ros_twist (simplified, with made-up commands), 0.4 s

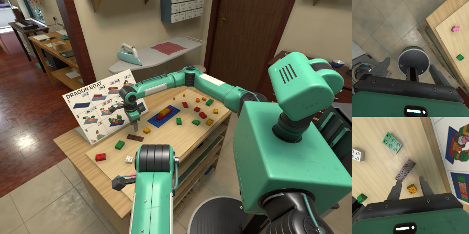R 641 -309 84, -1 0 -100, 61 -80 -1, 49. L 412 177 252, 0 0 -100, 10 -99 0, 110. Base. Camera 354 414 792, 6 -76 -65, -99 -10 3

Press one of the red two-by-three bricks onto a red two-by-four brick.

right_twist: {linear: {x: 0.135, y: 0.192, z: -0.012}, angular: {x: -0.01, y: -0.01, z: -0.32}}
right_gripper: {position: 0.049}
left_twist: {linear: {x: 0.000, y: 0.001, z: 0.000}, angular: {x: 0.00, y: 0.00, z: 0.00}}
left_gripper: {position: 0.110}
cmd_vel: {linear: {x: 0.000, y: 0.000}, angular: {z: 0.000}}
